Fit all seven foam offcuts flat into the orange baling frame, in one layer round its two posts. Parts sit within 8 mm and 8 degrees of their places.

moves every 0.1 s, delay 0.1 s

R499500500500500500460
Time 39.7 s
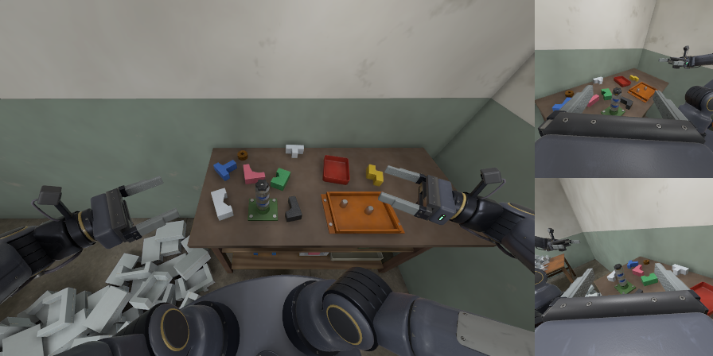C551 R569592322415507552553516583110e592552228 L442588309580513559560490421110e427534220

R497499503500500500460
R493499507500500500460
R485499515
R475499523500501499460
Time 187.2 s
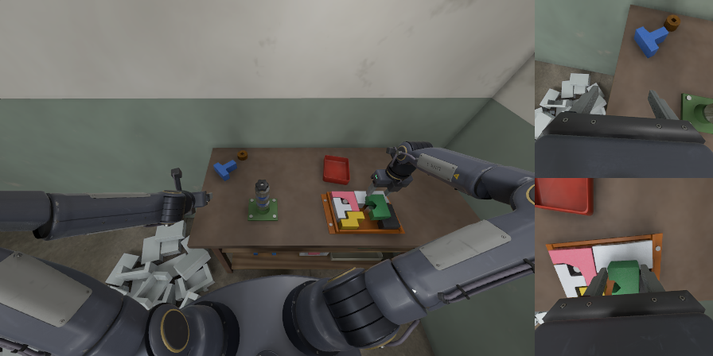C551 R605654354500600506600500500053e604559281 L432647347493577564599500512090e402545269

hold
hold
hold
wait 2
R499499497
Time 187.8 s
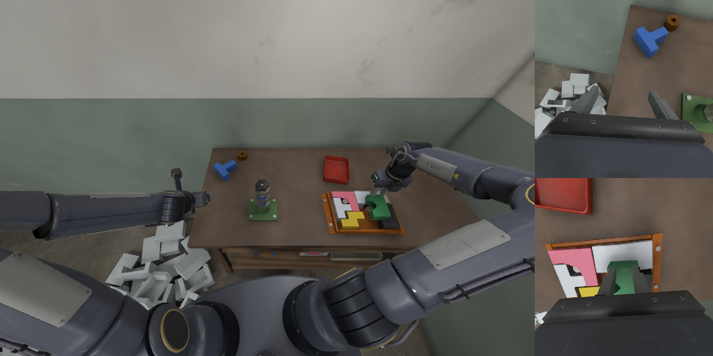C551 R605654354500600506600500500028e604559281 L432647347493577564599500512090e402545269

R498500496
R498502497
R499505499499500500500
R500507501
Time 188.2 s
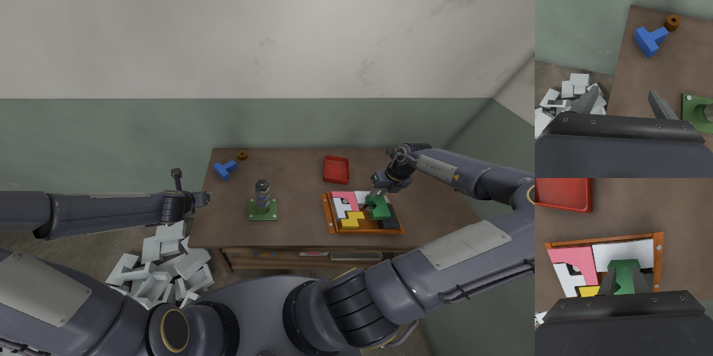C551 R604655353500600506600500500028e604559281 L432647347493577564599500512090e402545269

R500508503498500500500
R500508503498500500500
R500509502498500500500
R500509501498500500500
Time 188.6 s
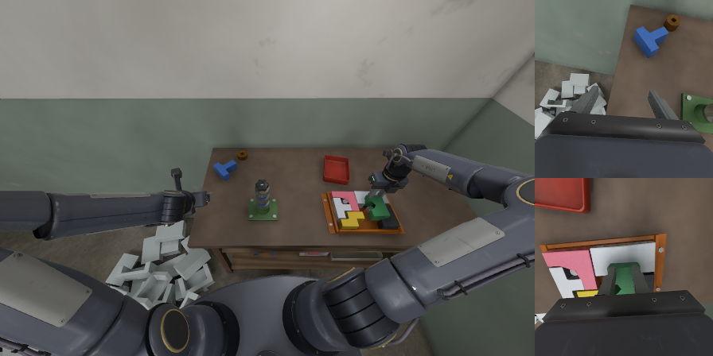C551 R604658355500600503600500501028e606562284 L432647347493577564599500512090e402545269

R500510501498500500500
R500509500
R500508500
R499507499500500500500
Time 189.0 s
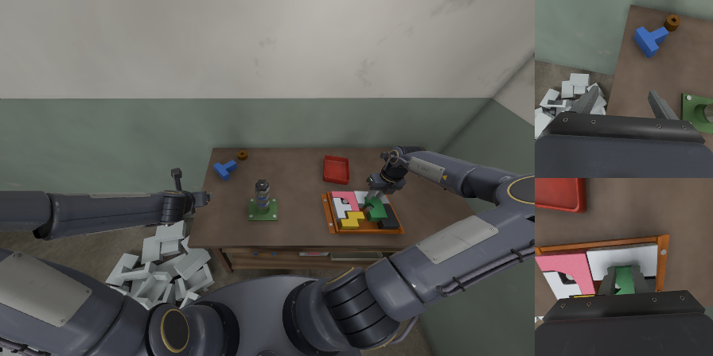C551 R605662355500600500600500500028e607565286 L432647347493577564599500512090e402545269

R499506499
R500505499
R500504499
hold
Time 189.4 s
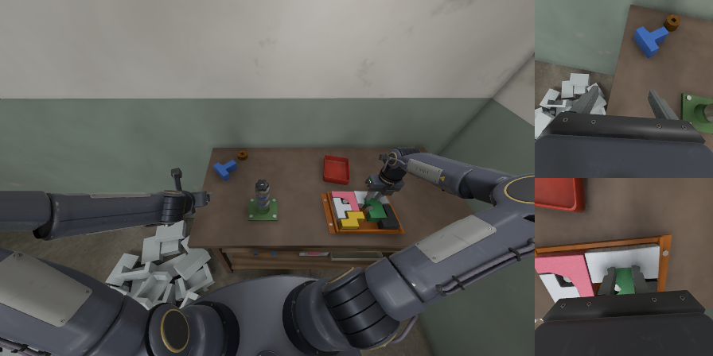C551 R605664355500600500600500500028e608566287 L432647347493577564599500512090e402545269

hold
hold
R498504498
R496506498
hold
